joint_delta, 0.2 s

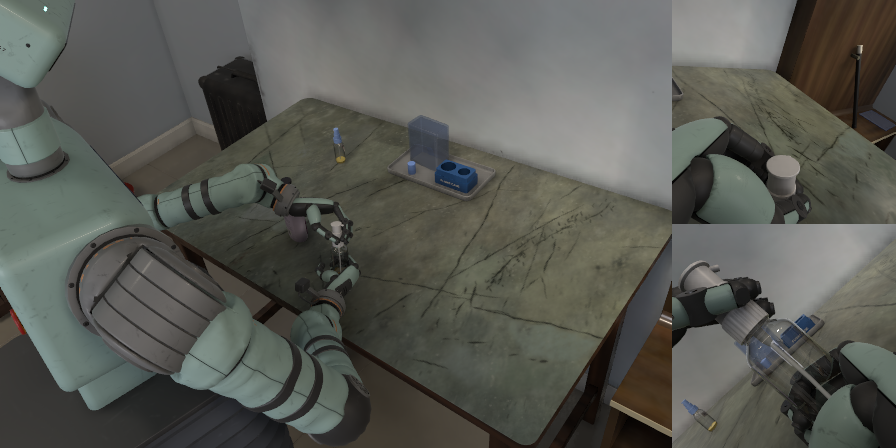R joints 29 16 -75 73 79 45 28, 425 86 72, 28 96 -1, 96 -28 -5, 0, tips -6 14 97, 17 28 65, 4 25 61. L joints 12 26 -26 106 74 -51 53, 418 39 145, -16 -86 -49, -99 13 9, 3, tips 16 -34 101, 16 -45 103, 2 -53 105. Torso joints 303. Base. Camera -11 -693 887, 39 66 -64, 79 -60 -14

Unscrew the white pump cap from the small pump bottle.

R502505499503500499508502t500500500i501502493m500502494 L458460515544364487596497t501478489i500516492m502517493 B500500500
